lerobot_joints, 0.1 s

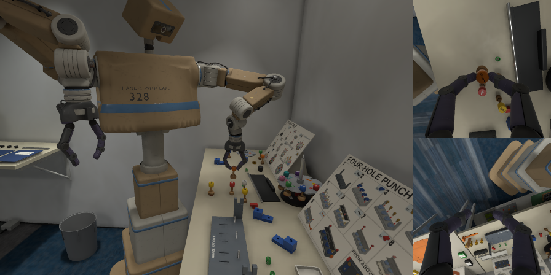R joints 130 32 -126 120 -63 22 48, 345 -250 1089, 1 0 -100, -57 82 0, 40, tips 0 -29 146, 0 28 147. L joints 82 51 -120 135 -74 -21 47, 168 342 890, -16 11 -98, 58 82 0, 18, tips 0 18 145, 0 -17 146. Torso joints 598. Base. Camera 973 -206 1291, -87 43 -26, 44 90 1
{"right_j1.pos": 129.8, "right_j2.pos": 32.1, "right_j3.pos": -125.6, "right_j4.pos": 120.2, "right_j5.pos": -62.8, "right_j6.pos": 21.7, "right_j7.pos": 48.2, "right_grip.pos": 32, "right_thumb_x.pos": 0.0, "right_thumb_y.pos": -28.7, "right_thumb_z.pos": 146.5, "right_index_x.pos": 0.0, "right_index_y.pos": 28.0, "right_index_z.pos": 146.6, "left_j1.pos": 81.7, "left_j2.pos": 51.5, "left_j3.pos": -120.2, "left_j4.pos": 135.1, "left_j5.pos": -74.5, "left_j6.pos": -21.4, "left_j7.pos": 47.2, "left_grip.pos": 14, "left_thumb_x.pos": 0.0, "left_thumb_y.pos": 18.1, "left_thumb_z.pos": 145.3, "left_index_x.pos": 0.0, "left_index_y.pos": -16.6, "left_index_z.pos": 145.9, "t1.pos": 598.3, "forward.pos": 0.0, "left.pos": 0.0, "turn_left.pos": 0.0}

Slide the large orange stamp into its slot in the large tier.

{"right_j1.pos": 129.8, "right_j2.pos": 32.1, "right_j3.pos": -125.6, "right_j4.pos": 120.2, "right_j5.pos": -62.8, "right_j6.pos": 21.7, "right_j7.pos": 48.2, "right_grip.pos": 32, "right_thumb_x.pos": 0.0, "right_thumb_y.pos": -28.7, "right_thumb_z.pos": 146.5, "right_index_x.pos": 0.0, "right_index_y.pos": 28.4, "right_index_z.pos": 146.8, "left_j1.pos": 94.4, "left_j2.pos": 58.0, "left_j3.pos": -124.1, "left_j4.pos": 136.5, "left_j5.pos": -77.4, "left_j6.pos": -15.2, "left_j7.pos": 27.4, "left_grip.pos": 3, "left_thumb_x.pos": 0.0, "left_thumb_y.pos": 6.6, "left_thumb_z.pos": 140.8, "left_index_x.pos": 0.0, "left_index_y.pos": 0.9, "left_index_z.pos": 138.7, "t1.pos": 598.6, "forward.pos": 0.0, "left.pos": 0.0, "turn_left.pos": 0.0}
